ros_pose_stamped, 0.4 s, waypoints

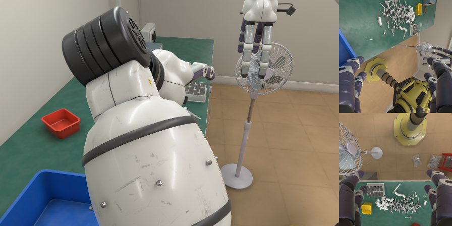R 571 0 274, 0 0 -100, -46 89 0, 202, tips 29 -117 235, 29 116 235, -29 116 235, -29 -116 235. L 541 497 297, 9 -69 -72, 13 -71 70, 202, tips 29 117 235, 29 -117 235, -29 -117 235, -29 117 235. Camera 249 948 663, 50 -67 -56, -80 -60 0
right_pose: {position: {x: 0.5713, y: -0.0001, z: 0.2735}, orientation: {x: 0.236, y: -0.972, z: 0.001, w: 0.000}}
right_gripper: {position: 0.2017}
right_thumb: {thumb_x: 0.0295, thumb_y: -0.1166, thumb_z: 0.2347}
right_index: {index_x: 0.0295, index_y: 0.1164, index_z: 0.2347}
right_middle: {middle_x: -0.0295, middle_y: 0.1164, middle_z: 0.2347}
right_ring: {ring_x: -0.0295, ring_y: -0.1164, ring_z: 0.2347}
left_pose: {position: {x: 0.5407, y: 0.4974, z: 0.2973}, orientation: {x: 0.923, y: 0.075, z: 0.018, w: 0.376}}
left_gripper: {position: 0.2017}
left_thumb: {thumb_x: 0.0295, thumb_y: 0.1168, thumb_z: 0.2346}
left_index: {index_x: 0.0295, index_y: -0.1167, index_z: 0.2346}
left_middle: {middle_x: -0.0295, middle_y: -0.1167, middle_z: 0.2346}
left_ring: {ring_x: -0.0295, ring_y: 0.1168, ring_z: 0.2345}

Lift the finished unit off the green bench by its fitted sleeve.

right_pose: {position: {x: 0.5710, y: -0.0003, z: 0.2738}, orientation: {x: 0.236, y: -0.972, z: 0.000, w: 0.000}}
left_pose: {position: {x: 0.6231, y: 0.4531, z: 0.2536}, orientation: {x: 0.977, y: 0.120, z: -0.040, w: 0.170}}
